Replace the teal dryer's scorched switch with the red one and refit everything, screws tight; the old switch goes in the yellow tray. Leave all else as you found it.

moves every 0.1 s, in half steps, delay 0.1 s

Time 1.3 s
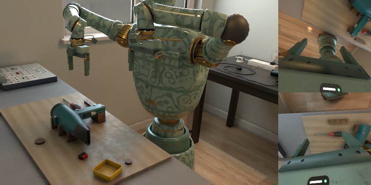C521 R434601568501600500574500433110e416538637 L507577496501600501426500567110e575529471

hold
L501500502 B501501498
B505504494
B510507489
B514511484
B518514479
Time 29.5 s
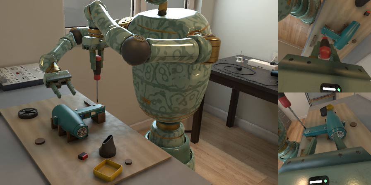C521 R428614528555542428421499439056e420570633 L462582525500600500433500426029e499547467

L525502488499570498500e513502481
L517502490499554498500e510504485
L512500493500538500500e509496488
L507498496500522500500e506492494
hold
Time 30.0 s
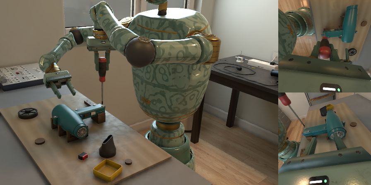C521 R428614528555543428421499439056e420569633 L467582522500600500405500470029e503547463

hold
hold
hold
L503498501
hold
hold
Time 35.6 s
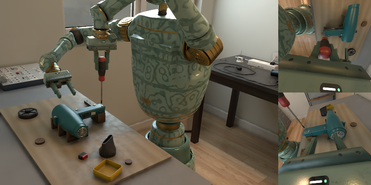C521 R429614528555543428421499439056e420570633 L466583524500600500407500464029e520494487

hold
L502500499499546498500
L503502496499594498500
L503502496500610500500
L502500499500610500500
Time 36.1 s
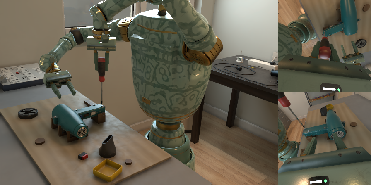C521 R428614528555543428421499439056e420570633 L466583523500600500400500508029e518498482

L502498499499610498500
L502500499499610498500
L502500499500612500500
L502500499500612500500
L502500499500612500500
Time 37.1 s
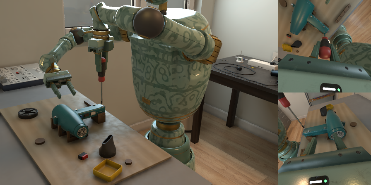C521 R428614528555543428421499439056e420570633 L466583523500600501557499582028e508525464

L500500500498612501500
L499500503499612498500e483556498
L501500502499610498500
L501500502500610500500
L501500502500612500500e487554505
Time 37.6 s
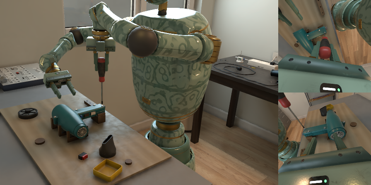C521 R428614528555543428421499439056e420569633 L466583523500600500600500492028e504539462

L501500502500612500500
L500500500500610500500e494522506
L501500502500610500500e500500500
L501498502500610500500e500496500
L501500502500612500500e498506501
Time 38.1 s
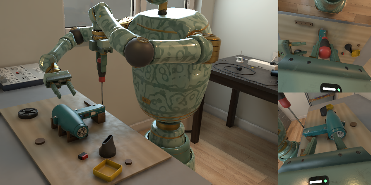C521 R429614528555543428421499439056e420569633 L466583523500600501543500410029e502548464

L501500502500612500500e497506504
L501500502500612500500e500500500
L501498502500612500500e500496500
L503498501500612500500e500498500
L503498501500612500500e500500500
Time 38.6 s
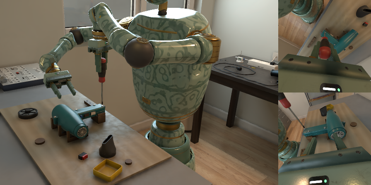C521 R429614528555543428421499439056e420569633 L466584524501600500443501418029e502548464

L503500501500604500500e500502500
L503506501500574500500
L501512502500538500500
L501510502500516500500
hold
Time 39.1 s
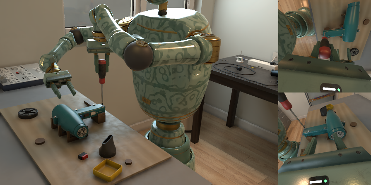C521 R429614528555543428421499439056e420569633 L466585524501600500404501472029e502551464

hold
hold
L500506500500448500500
L502506499501398502500
L502508499501382502500
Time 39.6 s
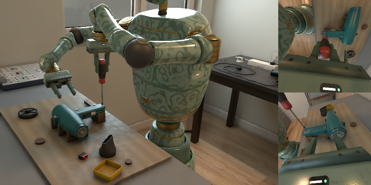C521 R429614528555543428421499439056e420569633 L466585524500600500414500450029e502549464

L500508500500380500500
L499508498501378497500
L502508499501376497500
L502508499501376497500
L503508501502378499500
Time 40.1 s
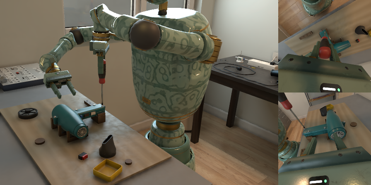C521 R429614528555543428421499439056e420569633 L466585523499600500506500400029e506534463

L503508501502378499500
L503508501503378498500
L501508502503376498500
L501508502503376498500
L502508503504378500500
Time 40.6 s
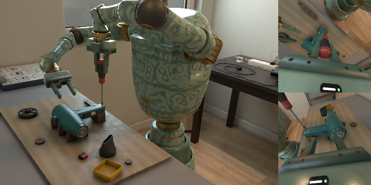C521 R429614528555543428421499439056e420569633 L466585523500600499593500462029e510518467

L502508503503378501500
L502508503503378501500
L502508503504378503500e519450538
L502508503504378503500e514462533
L501506502504378503500e506484515
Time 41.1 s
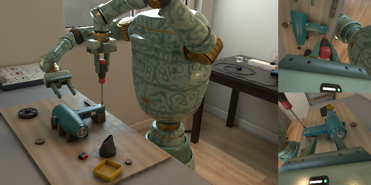C521 R429614528555543428421499439056e420569633 L467585523500600499575500566029e515504476

L499506503503376501500e500500500
L499506503503378501500e498504497
L499506503504378503500e500504496
L499506503504378503500e499504494
L499506503504376503500e499504494
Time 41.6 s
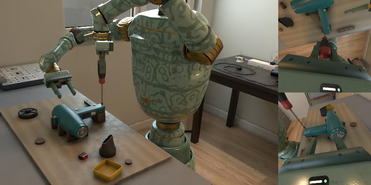C521 R429614528555543428421499439056e420569633 L467585523501600499473501596029e516502478

L499506503504376503500e500504496
L499506503504378503500e501502497
L499506503504380503500
L499506503504378503500
L497506504502384503500
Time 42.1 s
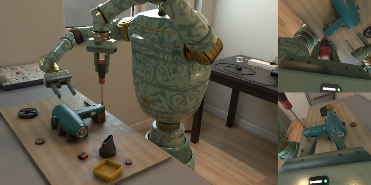C521 R429614528555543428421499439056e420569633 L467585523501600500401501517029e516500480

L497506504501416502500
L498504501501452502500
R500500500 L498496501503478501500e504496500
L501486502
L501486502501498502500e505500488
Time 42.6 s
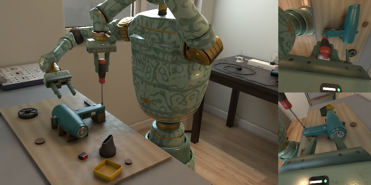C521 R429614528555543428421499439056e420569633 L466585523501600500406501465029e519494489

L501492502
hold
hold
hold
L501500497500546500500
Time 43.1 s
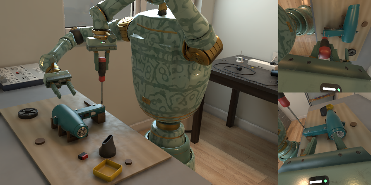C521 R428614528555543428421499439056e420569633 L466583524501600500407501464028e519494487

L503500496500594500500
L503502496500610500500
L502500499500610500500
L503498501500610500500
L502500499499610498500
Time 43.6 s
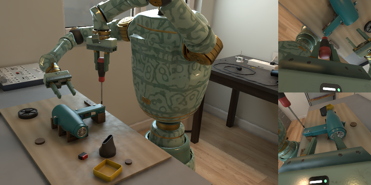C521 R429614528555543428421499439056e420569633 L467583523500600501412500548028e516503476

L502500499499612498500
L500500500500612500500
L500500500500610500500
L502500499500610500500
L502500499500610500500
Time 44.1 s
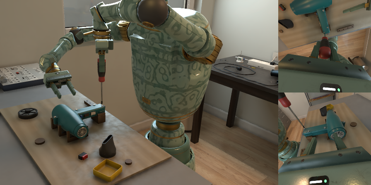C521 R429614528555543428421499439056e420569633 L467583523500600501498499600028e511517467

L501500502497610499500
L501500502497612499500
L501500502500612500500
L500500500500612500500
L500500500500612500500e483556498
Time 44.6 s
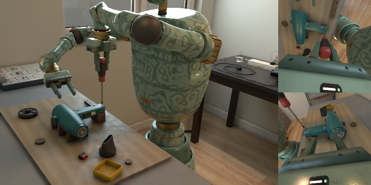C521 R429614528555543428421499439056e420569633 L466583523500600501586499552028e507530463

L501500502499610498500
L501500502500610500500
L501498502500612500500e487552505
L501500502500612500500
L499500503500612500500e491530508
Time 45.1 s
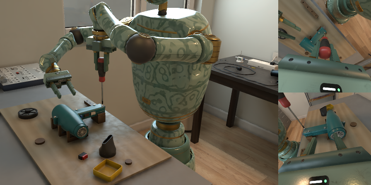C521 R429614528555543428421499439056e420569633 L466583523500600501588500452028e503545463

L501500502500610500500e497504504
L501500502498610501500e500496500
L501498502498610501500e500498500
L501500502500610500500e500502500
L501498502500612500500e500502500
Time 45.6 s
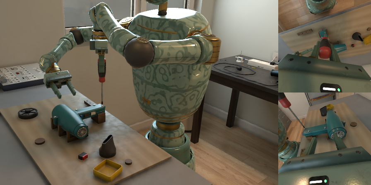C521 R429614528555543428421499439056e420570633 L466583524500600500503500400028e502548464

L503500501500612500500e500504500
L503498501499610498500e500502500
L503498501499612498500e500498500
L503500501500606500500e500498500
L500506500500574500500
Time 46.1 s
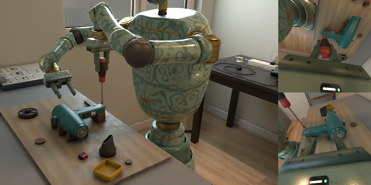C521 R429614528555543428421499439056e420569633 L466584524500600500415500447028e502549464

L500512500500540500500
L503510501
L501504502500504500500
hold
hold
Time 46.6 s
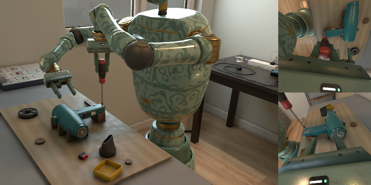C521 R429614528555543428421499439056e420569633 L466585524501600500404501473029e501551464

L502506499501448502500
L501506497501400502500
L499508498500380500500
L499508498500378500500
L499508498500378500500
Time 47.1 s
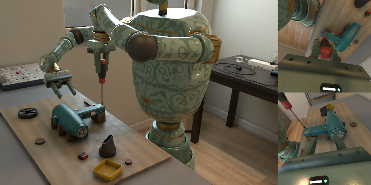C521 R429614528555543428421499439056e420569633 L466585524500600501443500418029e503543463

L501508497500378500500
L499508498499378498500
L500508500501378497500
L502508499500378500500
L503508501500378500500
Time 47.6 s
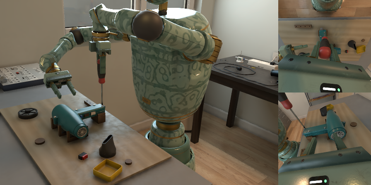C521 R429614528555543428421499439056e420569633 L466585523500600500549500413029e507527464

L502508499502378499500
L502508499503378501500
L503508501503378501500
L501508502501376502500
L499508503501378502500e515448540
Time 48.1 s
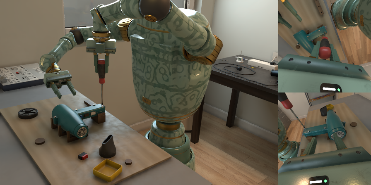C521 R429614528555543428421499439056e420569633 L467585522500600500600500506029e512513469

L499508503503378501500e518448540
L499508503501378502500e511468528
L501508502502378503500e503490510
L500508500502378503500e501500497
L498508501502378503500e498504497
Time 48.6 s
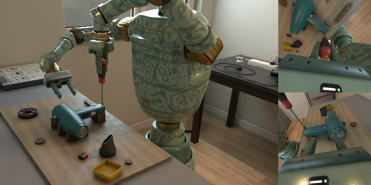C521 R429614528555543428421499439056e420569633 L467585523501600500538500593029e516502477

L498508501501378502500e497504499
L498506501501378502500e499500503
L498506501502380503500e501498502
L498506501500378504500e501498502
L498506501499378503500e498498505
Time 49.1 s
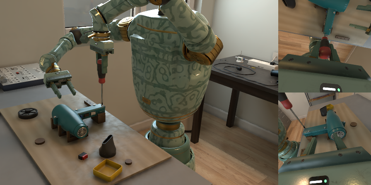C521 R429614528555543428421499439056e420569633 L467585523501600500433501575028e516502478

L498508501501378502500
L498508501502380503500
L498508501499386503500
L498508501499416503500
L497506499499452503500
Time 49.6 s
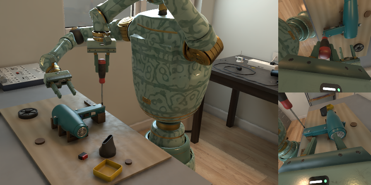C521 R429614528555543428421499439056e420569633 L467585523501600500402501478028e518496485

L499496498501478502500
L500488500e505498493
L500486500e504500491
Le503500496
hold
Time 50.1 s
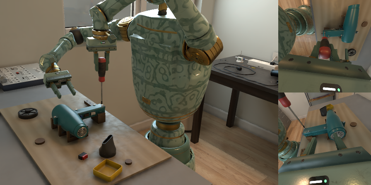C521 R429614528555543428421499439056e420569633 L466583523500600501406501465028e520494487

hold
hold
hold
L503498501500546500500
L503498501498592501500
L502500499500610500500
